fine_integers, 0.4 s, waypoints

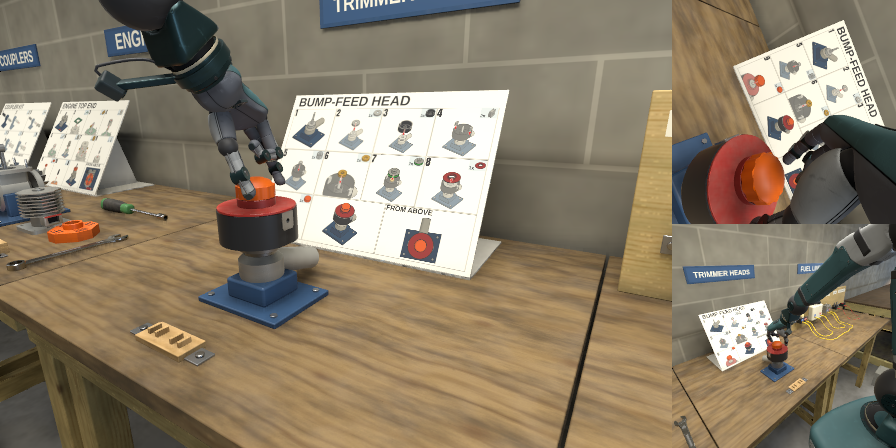R 525 138 163, 20 -25 -95, 77 64 -1, 43, tips 15 9 124, 15 90 125, 6 43 74. Base. Camera 326 -361 263, 50 82 -29, 85 -53 -2
52505,13827,16261,12010,25781,-2045,4253,1540,895,12425,1509,8974,12516,644,4322,7435,0,0,0

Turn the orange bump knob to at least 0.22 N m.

51753,16193,15986,8623,25397,-2189,4035,1549,895,12428,1498,8512,12522,642,4336,7415,0,0,0
